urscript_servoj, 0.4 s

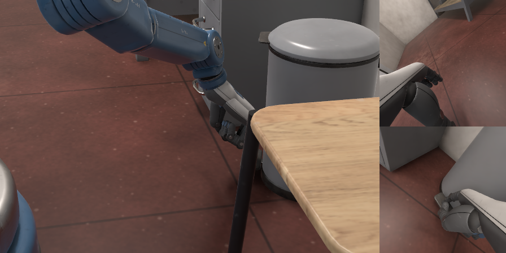R joints -12 19 30 64 6 -51 58, 315 -731 81, 0 27 -96, 6 -96 -27, 0, tips 46 111 134, 40 156 173, 7 57 91, -14 54 83, -31 53 78. L joints 16 17 -83 94 -20 -76 88, 409 -78 203, 0 0 -100, -100 0 0, 136, tips 21 15 175, 30 -148 177, 6 -149 178, -18 -150 173, -40 -147 146. Torso joints 100. Camera -974 -396 815, 88 -18 -45, -20 -98 0
servoj([-0.2176, 0.3387, 0.5313, 1.1127, 0.1024, -0.8900, 1.0125]) # right
rq_move(255) # right
set_thumb([0.046, 0.111, 0.134]) # right
set_index([0.040, 0.156, 0.173]) # right
set_middle([0.007, 0.057, 0.091]) # right
set_ring([-0.014, 0.054, 0.083]) # right
set_little([-0.031, 0.053, 0.078]) # right
servoj([0.2727, 0.2899, -1.4452, 1.6410, -0.3460, -1.3225, 1.5318]) # left
rq_move(0) # left
set_thumb([0.021, 0.015, 0.175]) # left
set_index([0.030, -0.148, 0.177]) # left
set_middle([0.006, -0.149, 0.178]) # left
set_ring([-0.018, -0.150, 0.173]) # left
set_little([-0.040, -0.147, 0.146]) # left
set_torso([0.100])

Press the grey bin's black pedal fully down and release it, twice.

servoj([-0.1609, 0.3493, 0.5146, 0.9686, 0.1056, -0.8133, 0.9999]) # right
set_index([0.041, 0.157, 0.172]) # right
set_middle([0.007, 0.057, 0.090]) # right
servoj([0.2734, 0.2879, -1.4449, 1.6396, -0.3444, -1.3246, 1.5297]) # left
